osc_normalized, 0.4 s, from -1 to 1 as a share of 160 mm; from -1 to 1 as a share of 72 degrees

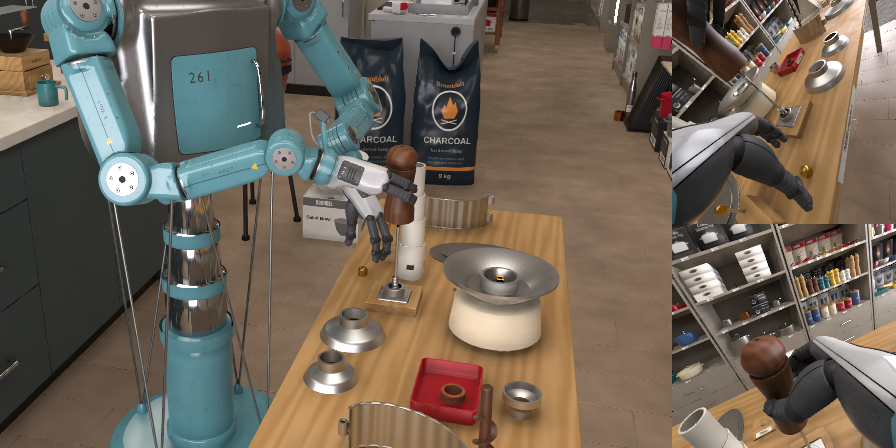R 493 133 1015, 2 88 -47, 100 -2 1, 38, tips 15 20 124, 21 72 125, 4 74 125. L 364 176 842, 0 0 -100, -100 6 0, 80, tips 15 -1 125, 24 -95 126, 6 -96 125. Base. Camera 1386 -862 1490, -67 63 -38, 68 73 2

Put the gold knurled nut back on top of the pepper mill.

[0.003, 0.008, -0.280, -0.016, -0.003, 0.000, 0.52, 0.000, 0.000, 0.000, 0.000, 0.000, 0.000, 0.000, 0.000, 0.000, 0.008, 0.000, -0.097, 0.000, 0.000, 0.000, -0.16, 0.001, -0.051, -0.004, 0.000, 0.086, -0.002, 0.000, 0.097, 0.000, 0.000, 0.000, 0.000]
